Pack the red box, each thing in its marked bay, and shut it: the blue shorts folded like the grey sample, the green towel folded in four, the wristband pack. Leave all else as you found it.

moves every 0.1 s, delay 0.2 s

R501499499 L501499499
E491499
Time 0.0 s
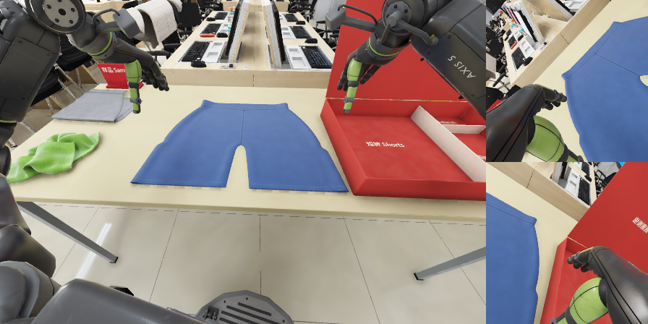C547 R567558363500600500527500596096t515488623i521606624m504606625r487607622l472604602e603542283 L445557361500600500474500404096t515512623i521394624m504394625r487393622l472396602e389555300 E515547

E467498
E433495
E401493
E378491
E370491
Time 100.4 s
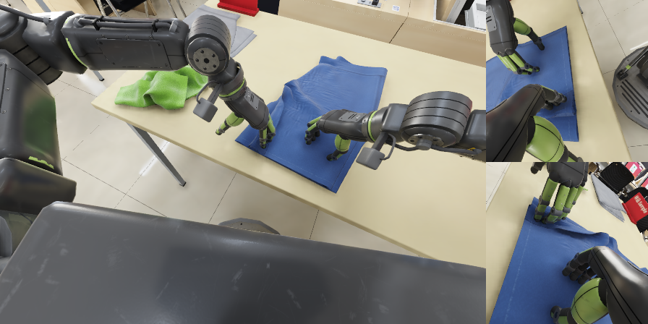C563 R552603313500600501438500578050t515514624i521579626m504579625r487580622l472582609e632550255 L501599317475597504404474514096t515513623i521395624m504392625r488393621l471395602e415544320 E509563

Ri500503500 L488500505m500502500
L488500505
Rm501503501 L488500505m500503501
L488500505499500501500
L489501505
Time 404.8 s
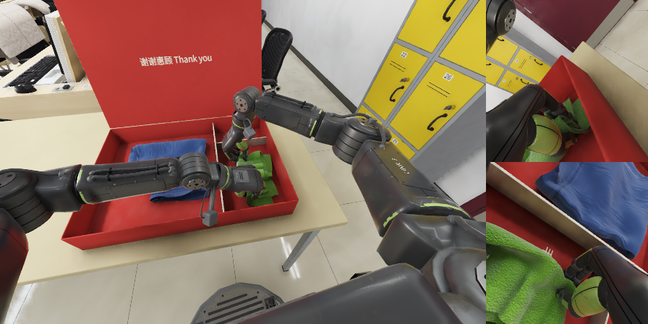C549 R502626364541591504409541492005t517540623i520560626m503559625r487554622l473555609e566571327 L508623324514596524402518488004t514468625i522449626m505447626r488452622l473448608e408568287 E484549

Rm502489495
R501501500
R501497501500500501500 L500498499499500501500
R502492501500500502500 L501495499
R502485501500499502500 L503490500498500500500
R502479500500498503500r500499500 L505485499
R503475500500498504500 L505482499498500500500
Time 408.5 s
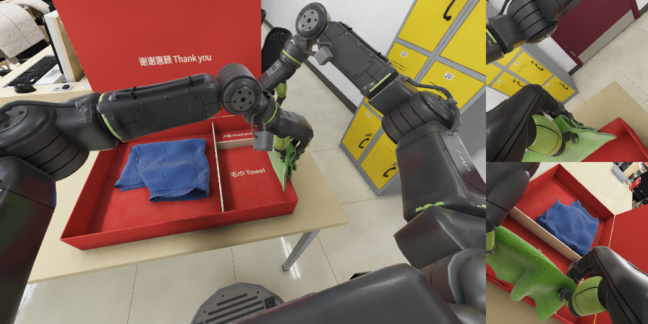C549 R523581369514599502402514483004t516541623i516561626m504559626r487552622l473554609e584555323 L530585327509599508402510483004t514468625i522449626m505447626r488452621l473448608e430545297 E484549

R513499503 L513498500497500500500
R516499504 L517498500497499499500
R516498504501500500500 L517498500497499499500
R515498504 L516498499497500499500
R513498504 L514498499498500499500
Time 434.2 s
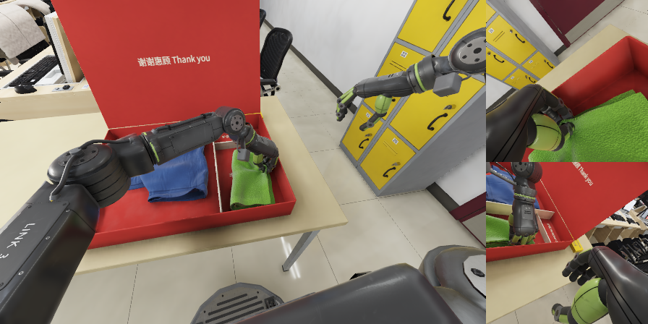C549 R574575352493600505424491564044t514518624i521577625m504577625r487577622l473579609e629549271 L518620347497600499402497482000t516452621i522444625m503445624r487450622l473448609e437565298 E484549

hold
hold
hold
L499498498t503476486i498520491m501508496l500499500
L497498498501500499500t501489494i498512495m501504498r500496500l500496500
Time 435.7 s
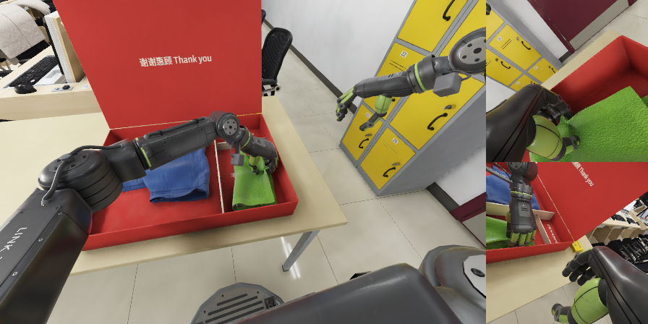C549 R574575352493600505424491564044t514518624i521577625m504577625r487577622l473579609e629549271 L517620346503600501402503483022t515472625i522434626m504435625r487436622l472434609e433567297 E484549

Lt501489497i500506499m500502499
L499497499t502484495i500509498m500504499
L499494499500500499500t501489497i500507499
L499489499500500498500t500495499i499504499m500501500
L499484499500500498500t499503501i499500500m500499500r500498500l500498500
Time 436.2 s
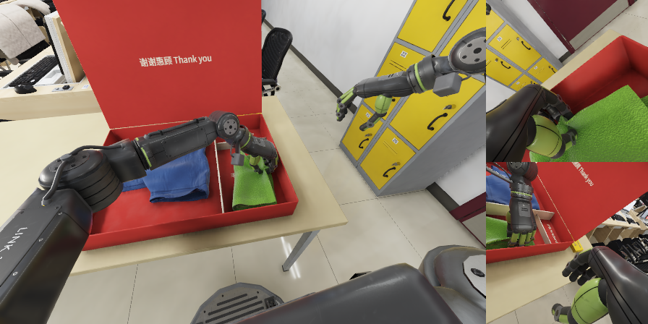C549 R574575352493600505424491564044t514518624i521577625m504577625r487577622l473579609e629549271 L517620346503600501402503483012t515464623i521436625m504437624r487439622l472437609e433567297 E484549

L498480499500499498500t499512503i500495501m500496501r500494500l500493500
L497477499499498499500t499515503i500494501m500494501r500493500l500492500
L495476498499498500500t500514502i500492501m500493501r500493500l500493500
L492476496500498500500i500494500m501495500l500496500
L488476495500497501500t500505500i500494500m501495500r500496500l500496500e488481499
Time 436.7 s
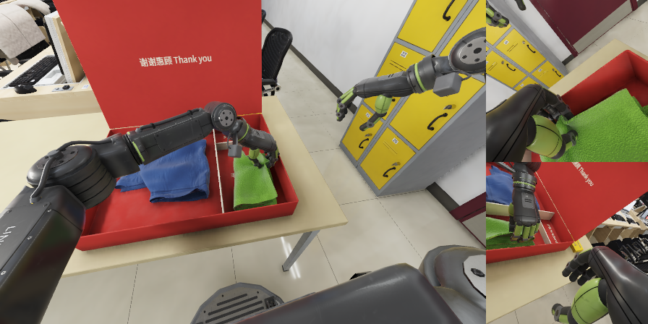C549 R574575352493600505424491564044t514518624i521577625m504577625r487577622l473579609e629549271 L517612346506600501402506481018t515468624i521435625m504434625r487434622l472432609e431563297 E484549

L485477494500497501500i500495500m501496500
L484479493500497501500t500503500i499495500m500496500r500498500l500497500
L484481493499497501500m500498500
L484482493499497501500t500502500r500499500
L484483492500497502500
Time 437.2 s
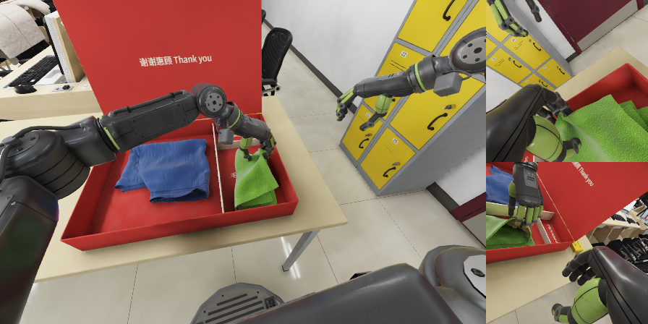C549 R574575352493600505424491564044t514518624i521577625m504577625r487577622l473579609e629549271 L511600344504600501403505476036t515477624i521427626m504426625r487428622l473426609e423555296 E484549

L483483492500496502500t500501500r500499500l500499500
L482484491499496501500t500501500m501501500
L480485490499496501500t500501500r500498500l500499500
L479487490500496501500t500501500e483487491
L480488490500496501500t500501500l500499500
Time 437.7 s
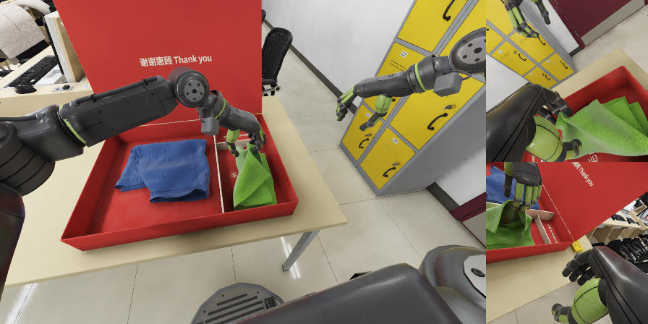C549 R574575352493600505424491564044t514518624i521577625m504577625r487577622l473579609e629549271 L502591340502600500405502470039t515479624i521425625m504424625r487427622l473424609e415549293 E484549

L482490491500497501500m500502500
L485492492500498501500
L489494494499498500500
L493496496
L496498497m501502499
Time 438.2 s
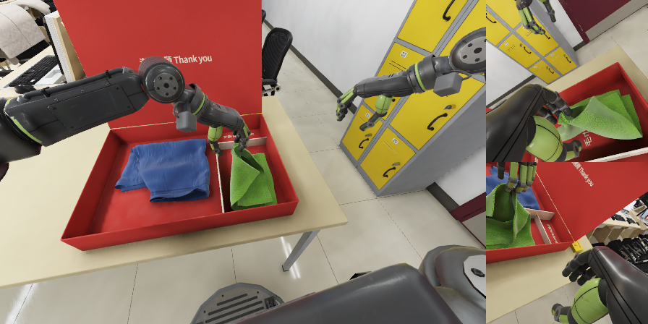C549 R574575352493600505424491564044t514518624i521577625m504577625r487577622l473579609e629549271 L492586336500600500407500463040t515480624i521425625m504425626r487425622l473423609e406544288 E484549

hold
Lm501503499
Li500499500
hold
hold
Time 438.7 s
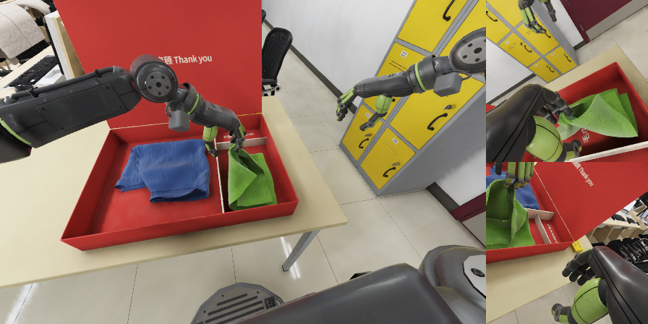C549 R574575352493600505424491564044t514518624i521577625m504577625r487577622l473579609e629549271 L490585335500600499407500462039t515480624i521426625m504425625r487425622l473423609e404544286 E484549

hold
Lm500503500
hold
hold
hold
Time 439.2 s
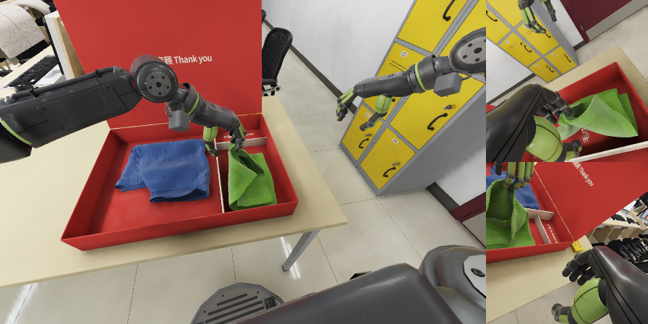C549 R574575352493600505424491564044t514518624i521577625m504577625r487577622l473579609e629549271 L490585335500600499407500462039t515480624i521426625m504426625r487425622l473423609e404544286 E484549

hold
hold
Lm500501499
hold
hold
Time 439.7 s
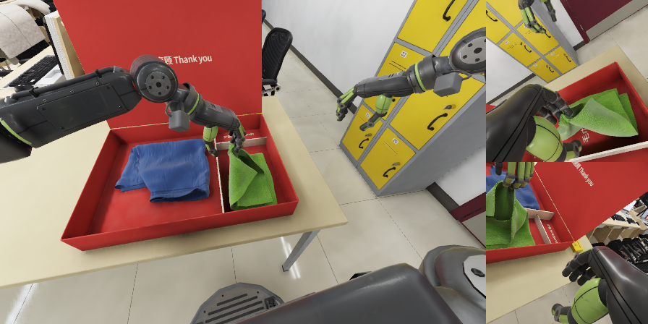C549 R574575352493600505424491564044t514518624i521577625m504577625r487577622l473579609e629549271 L490585335500600499407500462038t515480624i521426625m504427626r487425622l473423609e404544286 E484549

hold
hold
Lm501500500
hold
L502500500
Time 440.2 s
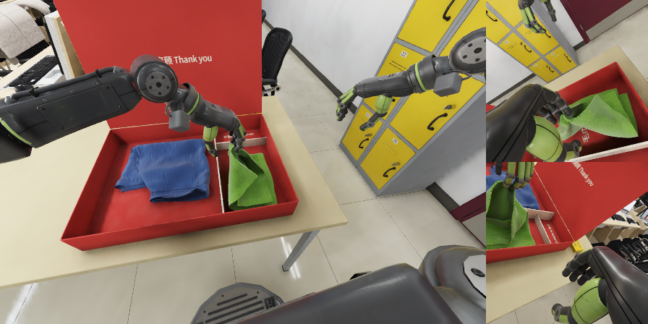C549 R574575352493600505424491564044t514518624i521577625m504577625r487577622l473579609e629549271 L490585335500600499407500462038t515480624i521426625m504427625r487425622l473423609e404544286 E484549

L506501502501501500500
L512503505501502499500
L517506508501504498500
L521509509502505498500
L523512510502506497500
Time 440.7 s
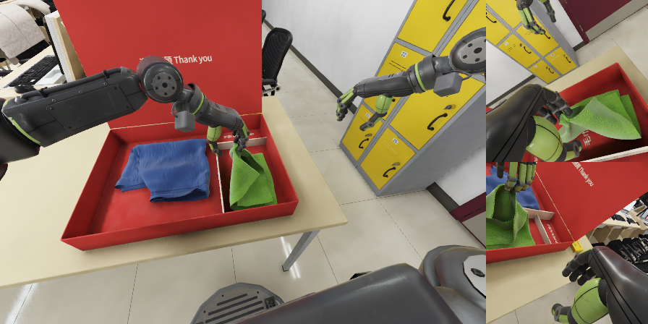C549 R574575352493600505424491564044t514518624i521577625m504577625r487577622l473579609e629549271 L493586336501600500407501464039t515480624i521425625m504426625r487425622l473423609e407545288 E484549

L523516510502506497500
L522519509502505496500m499500500e520516509
L521521508501505496500e519517507
L519524508501505496500i499501500e519520506
L516527506501504496500m500499500
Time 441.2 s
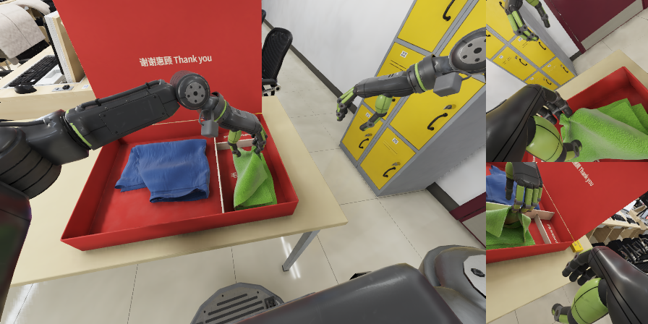C549 R574575352493600505424491564044t514518624i521577625m504577625r487577622l473579609e629549271 L506594342506600502404506474039t515480624i521425625m504426625r487425622l473423609e417553294 E484549

L512529504501503496500
L508527503502502496500m501499500
L504524502502501496500i500501501m501499501
L503519501
L501514500500501498500i500502500
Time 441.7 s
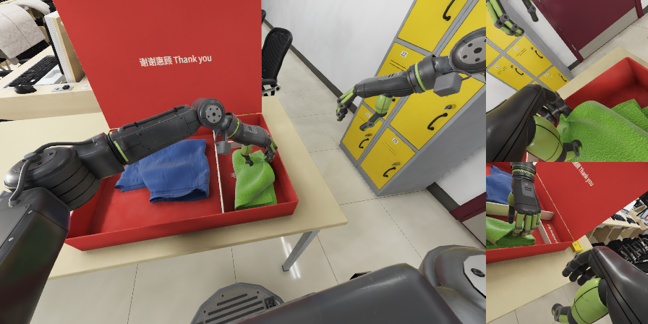C549 R574575352493600505424491564044t514518624i521577625m504577625r487577622l473579609e629549271 L514609346513599503403514481039t515480624i520425625m503426625r487425622l473423609e425565295 E484549

L500508499
L499503499
hold
hold
hold
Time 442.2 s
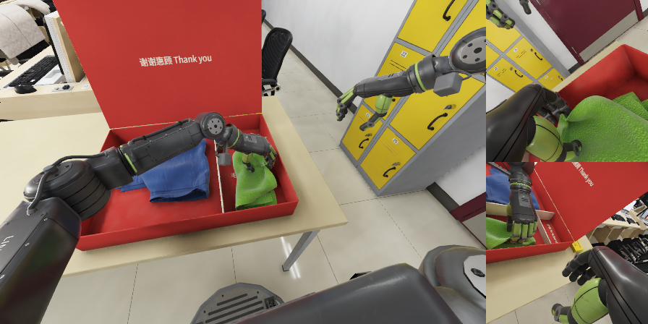C549 R574575352493600505424491564044t514518624i521577625m504577625r487577622l473579609e629549271 L515616346517599503403517483039t515480624i521426626m504426626r487425622l473423609e426571294 E484549

L499501499501500499500
L499503499501500497500i500502499m500498499
L499504499501500497500
L499504499501499497500
L499504499501499497500
L498505498501500497500m501499501
L498505498501500497500
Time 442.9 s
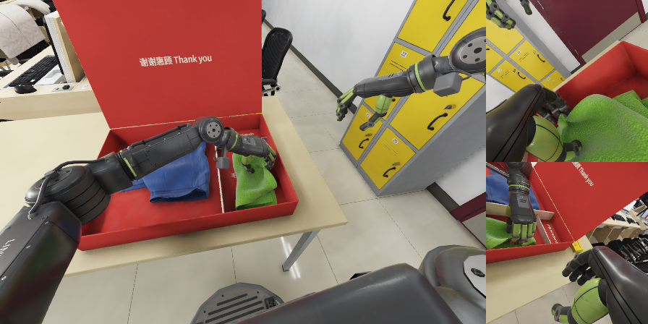C549 R574575352493600505424491564044t514518624i521577625m504577625r487577622l473579609e629549271 L515618346521598504404521482038t515480624i521427625m504425625r487425622l473423609e425574293 E484549

L499504499500500497500i500499500m500499500r500502500l500502500
L500504499500500497500t500495500i500501500m499500500r500505500l500505500e500504498
L499504499501500497500t501491499i500504500m499502500
L498505499501500497500t501490499
L499505498501500497500i500504500m500503500r500503500l500502500
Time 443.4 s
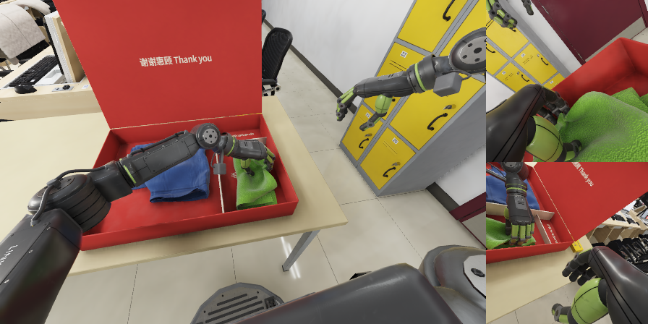C549 R574575352493600505424491564044t514518624i521577625m504577625r487577622l473579609e629549271 L515621346526596505405527482039t515479624i521427625m504424625r487427622l473426609e423578292 E484549

L500498499500500501500t500498500r500503500l500503500
Lt500499500m500502500r500504500l500504500
Lt500499500i500502500m500502500
L500500499500500499500m500502500r500502500l500502500
Lt500498500i500502500m500502500r500502500l500502500
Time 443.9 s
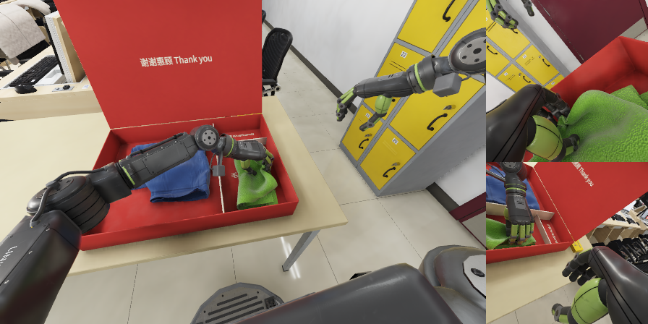C549 R574576352493600505424491564044t514518624i521577625m504577625r487577622l473579609e629549271 L515621347527596506405528483026t515472624i521432625m504428625r487433622l473431609e423578292 E484549

Lt500497500
L500499499500500499500t500498500
L501499499500500498500t500502500i500497500m500499500r500497500l500497500
L501499499501500496500t500508500i500493500m500496500r500491500l500491500
L501499499501500496500t500510500i500491500m500495500r500490500l500489500
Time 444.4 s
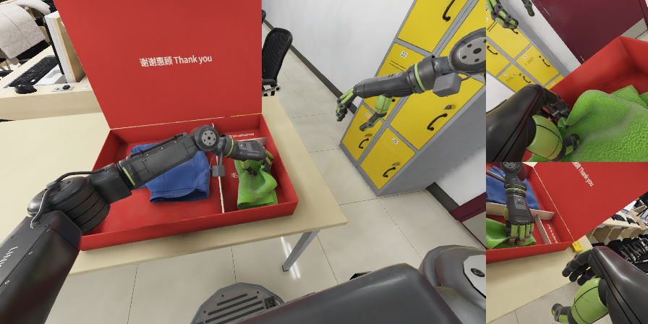C549 R574576352493600505424491564044t514518624i521577625m504577625r487577622l473579609e629549271 L515621347528596506406529483023t515471624i521434625m504430625r487435622l473434610e423579291 E484549

L500499500501500496500t500510500i500493500m500495500r500491500l500491500
L500500500500500496500t500510501
L500500499500500496500t500510501i500498500m500498500r500497500l500498500
L500500499501500496500t500509501
L499500499501500496500t500511500i500497500m500497500r500497500l500497500
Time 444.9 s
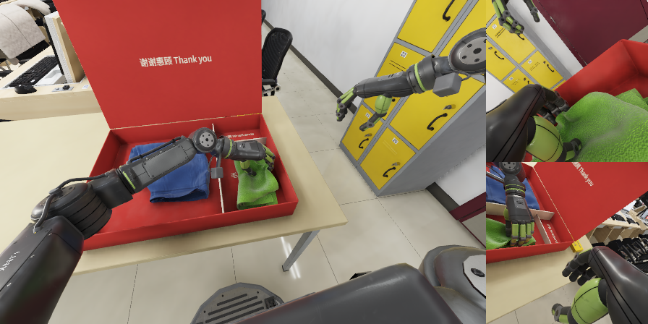C549 R574576352493600505424491564044t514518624i521577625m504577625r487577622l473579609e629549271 L516621347535593506408536483039t515479624i521424625m504424625r487424622l473422610e423582290 E484549

L499500499501500496500t500511500
L499500500501500496500t500513500i500496500m500496500r500496500l500496500
L499500500500500496500t500512500
L499500499500500497500t500514500i500496500m500496500r500496500l500496500
L499500499501500497500
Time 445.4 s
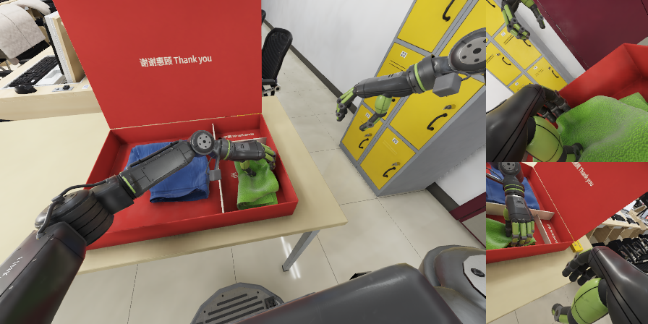C549 R574576352493600505424491564044t514518624i521577625m504577625r487577622l473579609e629549271 L518619347542590508411543484049t515486624i521421625m504420625r487420622l473418610e423586288 E484549

L498500499501500496500t500515499i500495500m500496500r500496500l500497500
L498500499501500496500l500498500
L499500499501500496500t500515498i500495500m500495500r500495500l500498500
L499500499501500496500t500514499l500497499
L499501499500500496500t500515498i500496500m500495500r500495499l500495498
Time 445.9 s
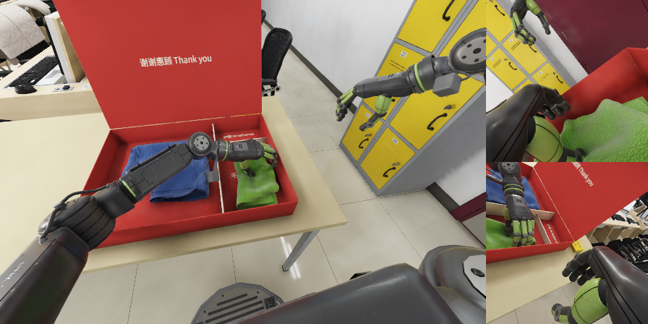C549 R574576352493600505424491564044t514518624i521577625m504577625r487577622l473579609e629549271 L518618347548587509414549485062t515493624i521415625m504415625r487415622l473412610e422589287 E484549

L499501499501500496500t500514498
L499501500501500496500t500516498i500495500m501495500r500495500l499494498
L499501499501500496500
L498501499500499497500m500498500
hold
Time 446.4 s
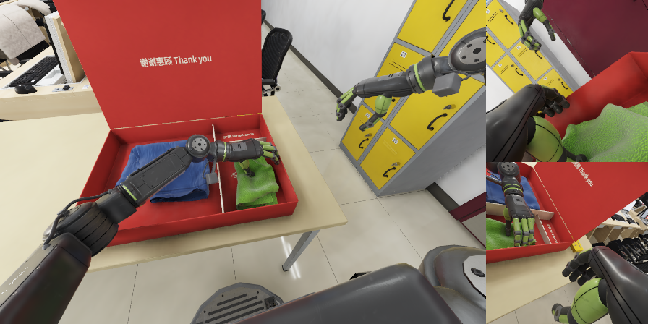C549 R574576352493600505424491564044t514518624i521577625m504577625r487577622l473579609e629549271 L519617347554584510418555486075t515500624i521410625m504410625r487409621l473410609e423592285 E484549

L498503499500500499500t500510497
hold
Lt500509497
Lt500508498
L498503499t500506498
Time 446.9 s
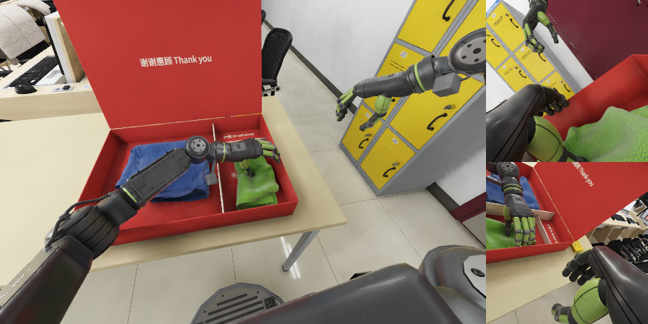C549 R574576352493600505424491564044t514518624i521577625m504577625r487577622l473579609e629549271 L519616347557582510420558485081t515503624i521407625m504407625r487406622l472405607e423593285 E484549

R498499498 L498502499t500501500i500501500r500501500
R495501495500501499500 L498498499500500501500t501500500
R491503490499501499500 L499493499500500502500t500498501i500502500r500506500l500505502
R487505485498502498500 L499487499500500502500t500493501i499505500m500502500r500507500l500506502
R483507481498502497500t501499500m500501500 L497481500500500503500t499497500i500502500m500501500r500505500e495483508
R479509479498503497500 L496478500499501503500t500491501i500505501m500503500r500503500e494479509
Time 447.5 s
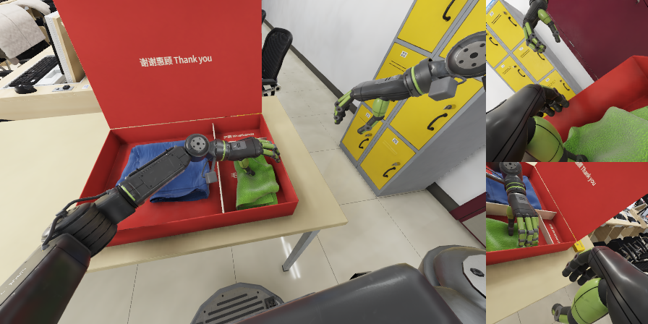C549 R571577349494600504424493565044t514518624i521577625m504577625r487577622l473579609e629548270 L519614347555583510418556485077t515500624i521408625m504407625r487410622l472408608e423592285 E484549

R477511480498503497500 L495479500499501503500t500499500i500502500m500501500l500501500
R476512483498503497500 L494483499499500504500t500494500i500505500m500502500r500503500l500503500
R474513487498503498500 L492487500500501504500t500501500i500499500r500501500l500501500
R474513489499503499500 L490489501t500492500i500503500m500504500r500498500l500498500
R473513490500503500500 L489490502500502501500t500501500i500501500m500501500r500499500l500498500
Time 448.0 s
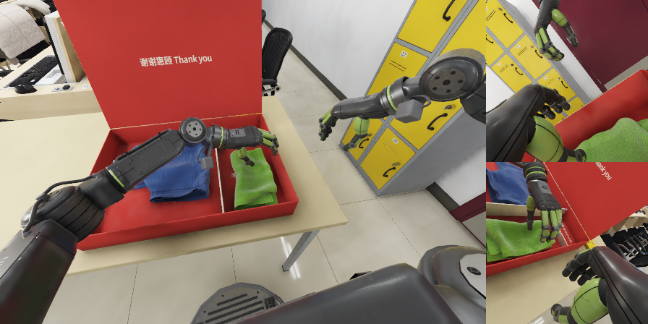C549 R560583340500600500428500569045t515517624i521577625m504577625r487577622l473579609e629548270 L516605348549587508415550485065t515492625i521414625m504410625r487415622l472413609e419582289 E484549

R473514490500503501500 L487490502500502502500t500493500i500505500m500501500
R473515490500503500500 L484491502500502502500t500501500i500501500r500502500l500503500
R473515491500503500500 L482492503t500494500i500503500m500502500l500502500
R473515492500502500500 L480493504500502501500t500501500i500501500m500505500r500503500l500503500
R472516492500502500500 L478494505499502502500m500505500
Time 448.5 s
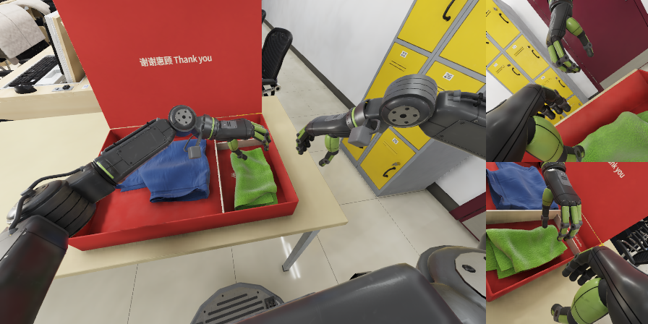C549 R547590335500600500432500573045t515517624i521577625m504577625r487577622l473579609e627552277 L510601349546588507413547487058t515488625i521417626m504412625r487414622l472412609e417578289 E484549

R472516492501503500500 L476494505499502502500t500501500i500501500m500505500r500503500l500503500
R472517492501503500500 L474495505500502502500t500497500i500502500m500499500
R473517492500503500500 L474496506500502502500t500499500m500502500r500502500e495492500
R476515493 L477497505t500494499i500504500m500503500r500502500l500501500e495492500
R481512495500502500500 L481498504500501501500t500499500i500501500m500502500
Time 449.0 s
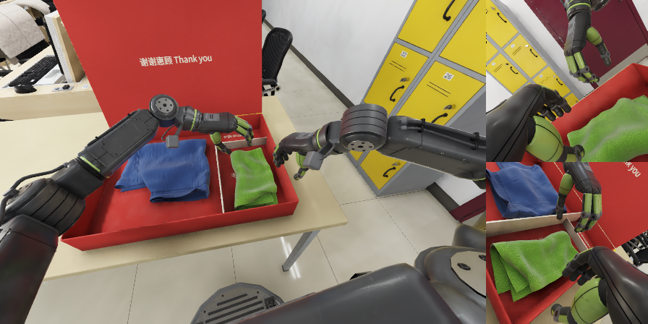C549 R531601331500600500436500577045t515517624i521577625m504577625r487577622l473579609e621561290 L497598352544590505411544490054t515487625i521419626m504416625r487418622l473417609e414576288 E484549

R486508496 L486499502500501501500t500496500i500503500m500501500
R491504497500501500500 L491499501t500502500i500499500m500502500
R496501498 L495499500m500502500
hold
hold
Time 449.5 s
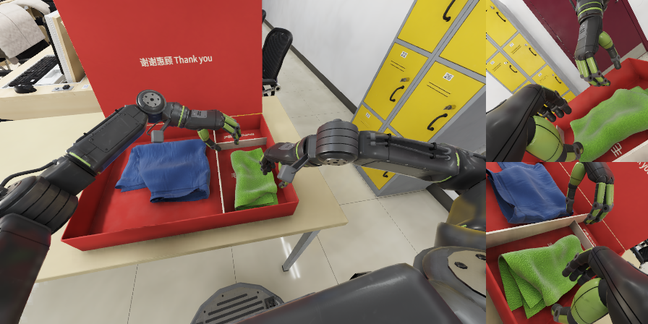C549 R523606329500600500438500579045t515517624i521577625m504577625r487577622l473579609e614569298 L489598355542590504410543492048t515484625i521422626m504420625r487420622l473418609e412574288 E484549

hold
hold
R499499499
L500500499
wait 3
R499500499m500499500
R499502499500501500500
R499504500500502500500t500501500i500499500m499500500r500499500l500499500
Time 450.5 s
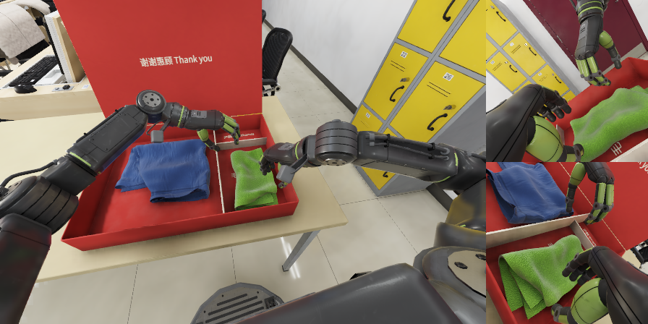C549 R523607329500600500438500579045t515517624i521577625m504577625r487577622l473579609e613569298 L489598355542591504410543492050t515486624i521421626m504421625r487420622l473418609e412574288 E484549

R499505500t500505500i500497500m500499500
R498505500501502500500t500501500i500499500m500499500
R498504500501502500500e498500502
R498504499500502500500
R499504499500502500500t500500501m500499500r500499500l500499500
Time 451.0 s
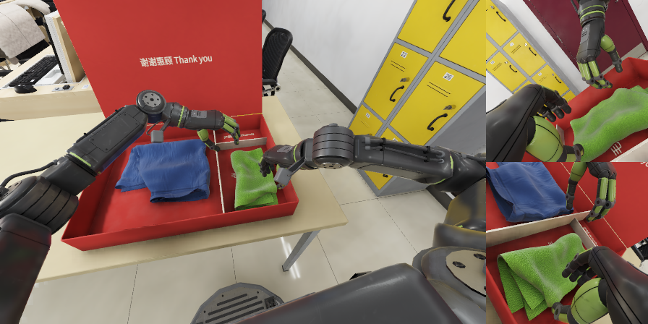C549 R523609330500600500440500580041t515519624i521575625m504576625r488576622l473578609e613570299 L489598355542591504410543492050t515486624i521421626m504421625r487420622l473418609e412574288 E484549

R499505499500502500500i500499500
R499505500500502500500t500501500
R499504500500502499500
R499504500501502499500r500499500l500499500
R498505499500502500500
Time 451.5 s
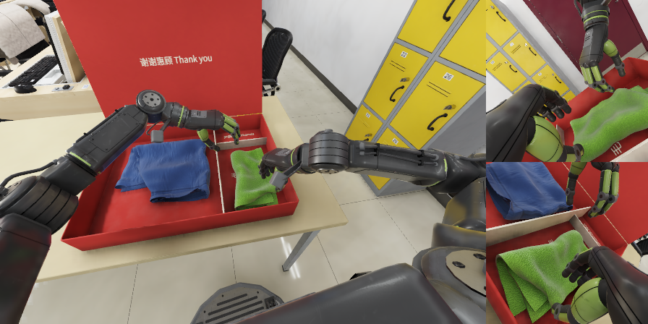C549 R522612330500600500443500582041t515519625i521575625m504575625r488576622l473578609e612571299 L489598355542591504410543492050t515486624i521421626m504421625r487420622l473418609e412574288 E484549

R499505499
R500504499500501500500
R500504499501502500500
R499504499
R499505499500501500500
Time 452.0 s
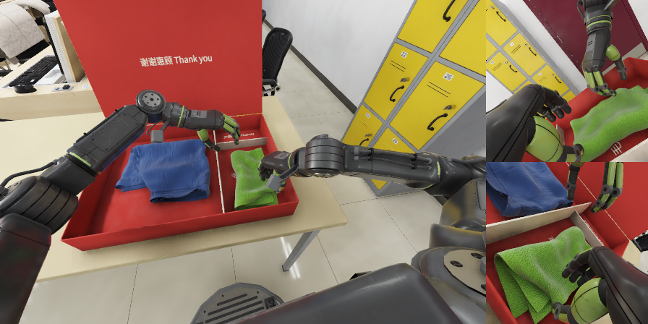C549 R522615330500600500446500584041t515519624i521575625m504575625r488575622l473577609e612573299 L489598355542591504410543492050t515486624i521421626m504421625r487420622l473418609e412574288 E484549

R499505499
R499505498500501500500
R499504499
R499504499
R499505499500501500500
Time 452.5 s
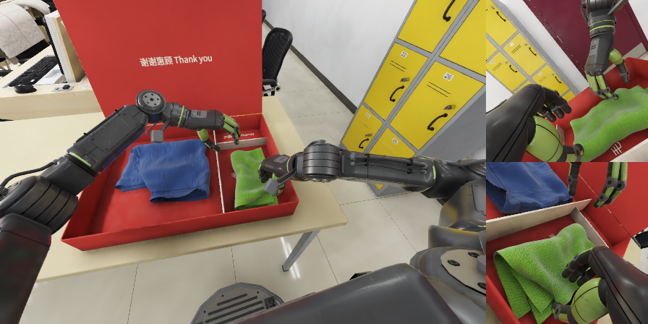C549 R522618330500600500448500585041t515519624i521575625m504575625r488575622l473577609e611575299 L489598355542591504410543492050t515486624i521421626m504421625r487420622l473418609e412574288 E484549

R500505499
R500504499
R500504499500501500500
R499504499
R499503499
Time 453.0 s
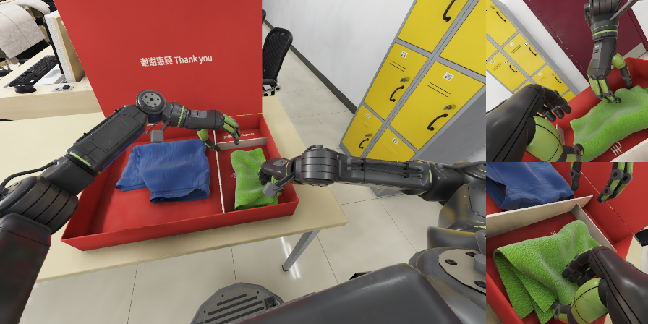C549 R522621330500600500449500586041t515519624i521575625m504575625r488575622l473577609e611576299 L489598355542591504410543492050t515486624i521421626m504421625r487420622l473418609e412574288 E484549

hold
Rm500499500
R500499499
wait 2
Rr500499500l500498500
R500500499501501500500t500501500i500499500l500499500
hold
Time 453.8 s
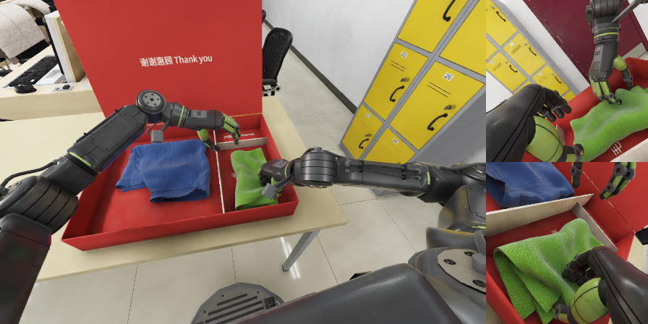C549 R522623331500600500449500586040t515519624i521574625m504574625r488575622l473577609e611577298 L489598355542591504410543492050t515486624i521421626m504421625r487420622l473418609e412574288 E484549

Rl500501500
Rr500499500l500499500
R499499499501500500500r500501500l499500500
Ri500499500r500501500
Rl500501500
R500500499r500498500l500499500
